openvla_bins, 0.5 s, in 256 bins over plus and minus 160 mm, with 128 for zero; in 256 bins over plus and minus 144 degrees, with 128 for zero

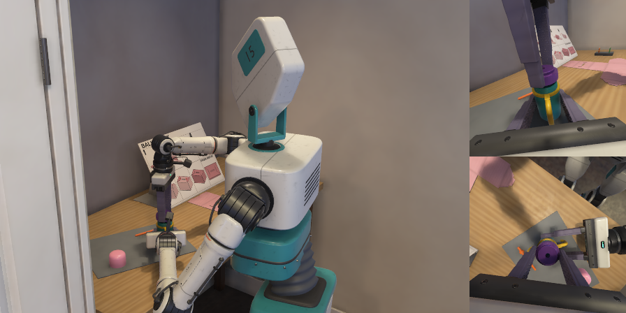R -247 205 1776, -2 94 33, -16 32 -93, 59. L -250 269 1801, -16 -3 99, 99 -4 16, 58. Base. Camera 913, 2 -94 -33

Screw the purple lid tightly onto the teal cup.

127 139 132 127 136 131 98 128 128 128 128 128 128 96 128 128 128
